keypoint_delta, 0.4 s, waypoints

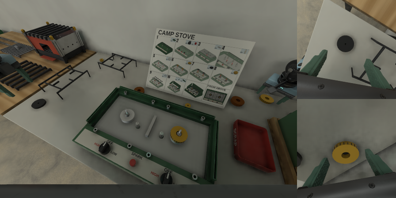R 620 433 392, 26 95 18, -59 1 81, 80. L -560 339 365, 0 100 0, 16 0 99, 82. Base. Head 0 49. Camera 1319, 0 76 65, 100 0 0

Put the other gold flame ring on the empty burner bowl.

R499511500501499501501499501 L500500500 B500500500 E501500
